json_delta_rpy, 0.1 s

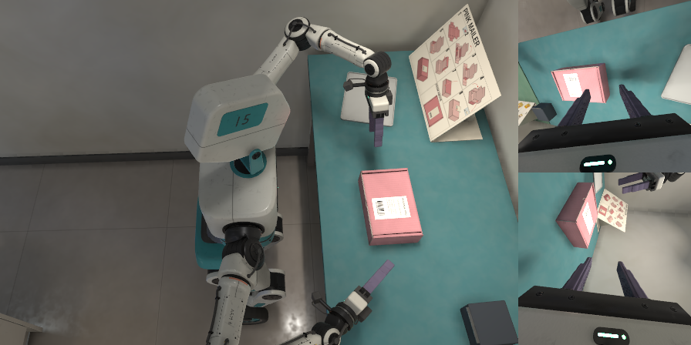R 437 -265 1077, 70 69 -17, 16 8 98, 61. L 473 179 1082, 10 -33 -94, -2 94 -34, 70. Base. Camera 149 -613 2329, -4 47 -88, 100 -1 -5

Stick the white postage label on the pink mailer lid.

{"done": true}
